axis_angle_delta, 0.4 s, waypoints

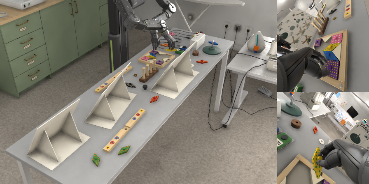R 493 -111 112, 0 0 -100, 100 0 0, 8, tips 13 28 105, 20 50 105, 5 48 105, -8 35 51, -18 34 46. L 327 -94 62, 0 5 -100, -71 70 4, 20, tips 13 -23 105, 20 -56 106, 5 -56 106, -8 -34 54, -18 -33 49. Base. Camera 1515 -2175 1249, -45 69 -56, 84 54 -1

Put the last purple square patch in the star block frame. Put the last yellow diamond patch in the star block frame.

right position: -2.3 -1.3 -0.9; rotation: 0.00 0.03 -1.00 2.6; gripper: 0.0; thumb: 0.1 0.6 -0.2; index: -0.2 -0.4 -0.2; middle: 0.0 -0.2 -0.1; ring: 0.0 0.0 0.0; little: 0.0 -0.1 0.0
left position: 1.6 14.2 4.6; rotation: -0.67 -0.12 0.74 4.3; gripper: 2.7; thumb: 0.0 0.4 0.0; index: 0.0 -0.3 0.0; middle: 0.0 -0.3 0.0; ring: 0.0 0.1 0.1; little: 0.0 0.0 0.0
base: 0.0 0.0 0.0
